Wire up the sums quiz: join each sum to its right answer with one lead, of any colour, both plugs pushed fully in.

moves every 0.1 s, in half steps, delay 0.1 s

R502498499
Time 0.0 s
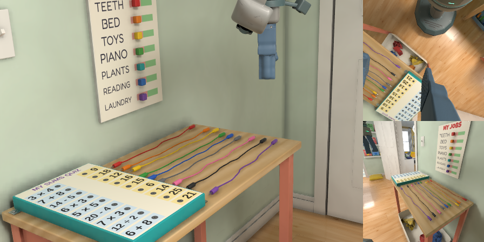C517 R547551494501600500478500402090e625437471

B503498500
B512493500
B524487500
B536480500
B546475500
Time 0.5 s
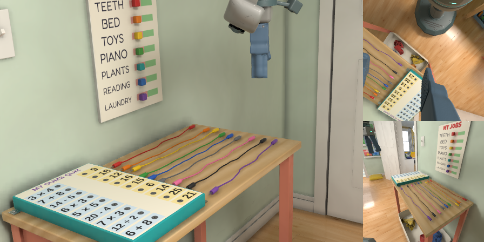C517 R542551499500600501478501402090e621437474

B553471500
B556469500
B557468499
B555469499
B551472500
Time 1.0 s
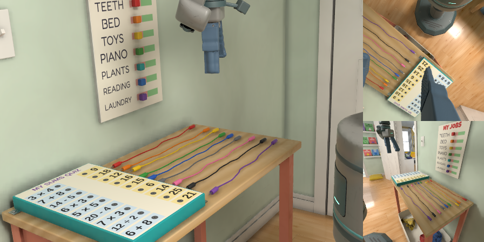C517 R518551521501600500478500402090e598437494

B543477500
B532482500
B520488500
hold
hold
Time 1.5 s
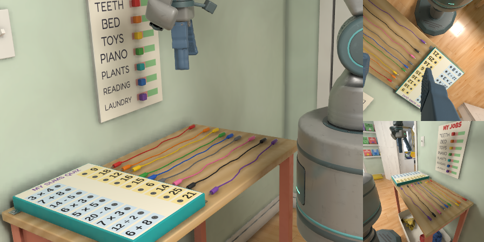C517 R503551534501600500478500402090e582437509

hold
hold
hold
hold
hold
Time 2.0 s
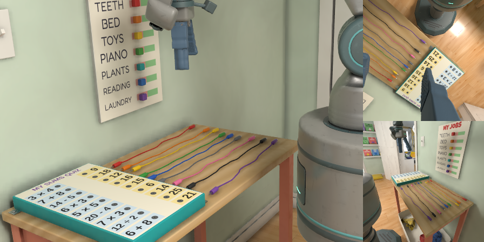C517 R503551534501600500478500402090e581437510

R503500503500500500460
R504508524499494496460
R505518548497488490460
R506530577495480483460
R508538597496474478478
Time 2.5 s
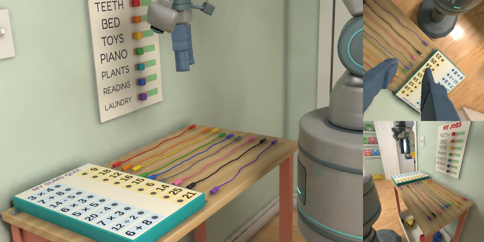C517 R504554540505600499484500401050e578438512

R511542609498470476500
R512542611499468475500
R512542611501468475500
R512540611503468474500
R512540611505468474500
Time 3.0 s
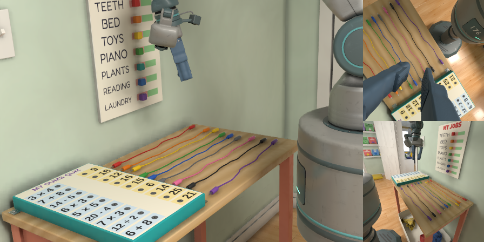C517 R506566568527596500510498401028e559447527

R512540611505468474500
R510542611508468475500
R510542611510468475500
R509540609512468474500
R508540612512466476500
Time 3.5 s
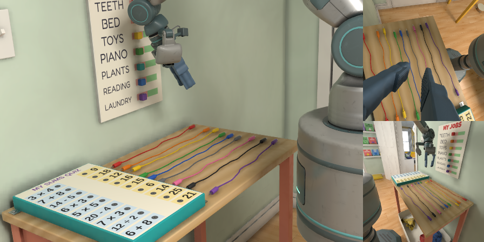C517 R508577597546587514537496407028e544463543

R508540612513466478500
R508540612515466477500
R508538612516466477500
R508538612517466479500
R511538609519466480500
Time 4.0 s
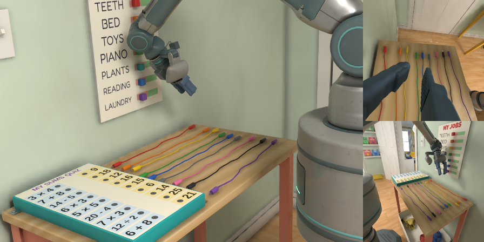C517 R510588626556574537561494421028e535480555

R512538606519466480500
R514538604520466482500
R514538606521466484500
R514540604522466484500
R511546601522466484500
